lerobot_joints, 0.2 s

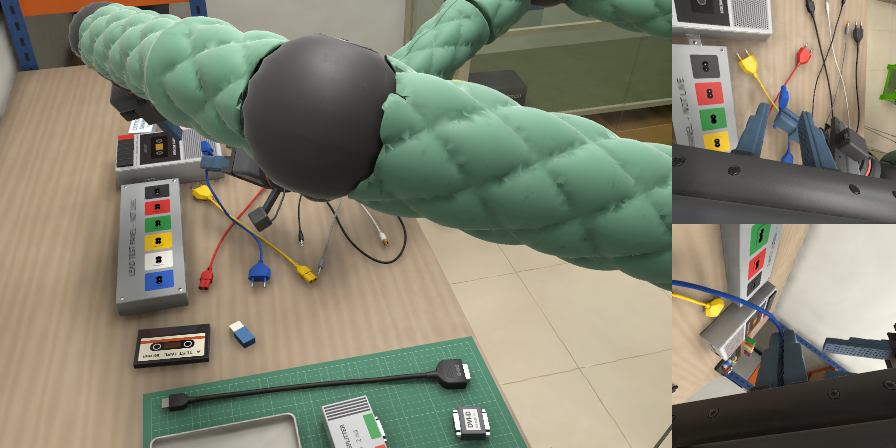R joints 99 -3 -113 83 -160 70 -28, 916 314 128, 96 14 -25, 6 74 67, 3. L joints -61 141 46 72 149 -68 138, 943 325 188, -2 -49 -87, -80 -52 31, 32. Torso joints 524. Camera 202 907 727, 48 -61 -62, -79 -61 -1
{"right_j1.pos": 99.1, "right_j2.pos": -3.3, "right_j3.pos": -112.8, "right_j4.pos": 82.8, "right_j5.pos": -160.2, "right_j6.pos": 69.8, "right_j7.pos": -27.8, "right_grip.pos": 3, "left_j1.pos": -60.8, "left_j2.pos": 141.0, "left_j3.pos": 46.4, "left_j4.pos": 71.7, "left_j5.pos": 149.5, "left_j6.pos": -68.4, "left_j7.pos": 137.6, "left_grip.pos": 29, "t1.pos": 524.2}

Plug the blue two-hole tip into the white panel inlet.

{"right_j1.pos": 99.1, "right_j2.pos": -3.3, "right_j3.pos": -112.8, "right_j4.pos": 82.7, "right_j5.pos": -159.9, "right_j6.pos": 69.7, "right_j7.pos": -27.9, "right_grip.pos": 0, "left_j1.pos": -60.9, "left_j2.pos": 141.0, "left_j3.pos": 46.4, "left_j4.pos": 71.6, "left_j5.pos": 149.5, "left_j6.pos": -68.3, "left_j7.pos": 137.4, "left_grip.pos": 29, "t1.pos": 524.2}
